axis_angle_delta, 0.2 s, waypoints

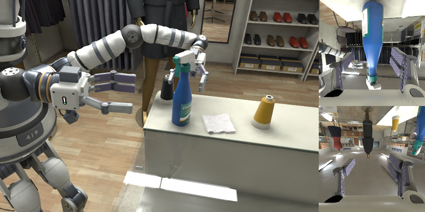R 493 46 254, 83 55 -11, -55 83 0, 89. L 482 364 136, 22 -93 -31, 97 23 0, 97. Camera 766 -275 507, -43 71 -56, 85 53 2

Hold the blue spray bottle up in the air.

right position: -0.1 0.0 0.0
left position: 0.8 -3.2 -2.6; rotation: 0.28 0.27 0.92 2.5
